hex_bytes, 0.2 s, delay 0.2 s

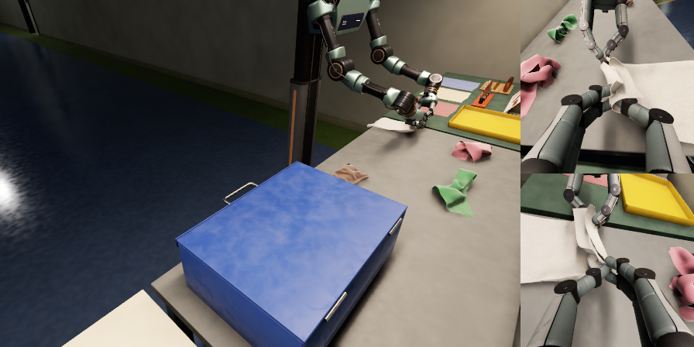R 740 569 1326, 63 62 46, 73 -27 -63, 0, tips 0 -6 145, 12 4 149, -12 3 146. L 799 571 1414, -43 53 -73, -73 28 63, 0, tips 0 15 142, 12 3 144, -12 5 144. Base. Camera 1458, 0 54 84, 100 0 0

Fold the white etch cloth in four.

83C7F17CC800800800FFF8008008008008008008008008008397FC7E08057F0811FFF800800800800800800800800800800800800
